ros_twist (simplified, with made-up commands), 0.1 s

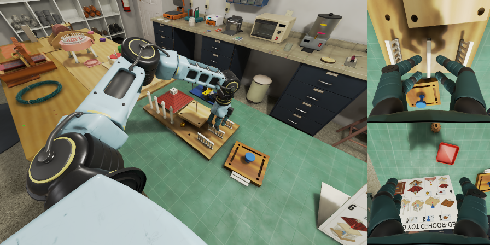R 380 -370 319, 0 0 -100, 0 100 0, 112, tips 19 -66 131, 19 66 131, -19 66 131, -19 -66 131. L 542 242 94, -1 -1 -100, 100 0 -1, 26, tips 18 21 131, 19 -21 131, -19 -21 131, -19 21 131. Base. Camera 111 53 591, 49 46 -74, 68 -73 0

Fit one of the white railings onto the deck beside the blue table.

right_twist: {linear: {x: 0.000, y: 0.000, z: 0.000}, angular: {x: 0.00, y: 0.00, z: 0.00}}
right_gripper: {position: 0.112}
right_thumb: {thumb_x: 0.000, thumb_y: 0.000, thumb_z: 0.000}
right_index: {index_x: 0.000, index_y: 0.000, index_z: 0.000}
right_middle: {middle_x: 0.000, middle_y: 0.000, middle_z: 0.000}
right_ring: {ring_x: 0.000, ring_y: 0.000, ring_z: 0.000}
left_twist: {linear: {x: -0.001, y: 0.000, z: -0.070}, angular: {x: 0.00, y: 0.00, z: 0.00}}
left_gripper: {position: 0.026}
left_thumb: {thumb_x: 0.000, thumb_y: 0.000, thumb_z: 0.000}
left_index: {index_x: 0.000, index_y: 0.000, index_z: 0.000}
left_middle: {middle_x: 0.000, middle_y: 0.000, middle_z: 0.000}
left_ring: {ring_x: 0.000, ring_y: 0.000, ring_z: 0.000}
cmd_vel: {linear: {x: 0.000, y: 0.000}, angular: {z: 0.00}}
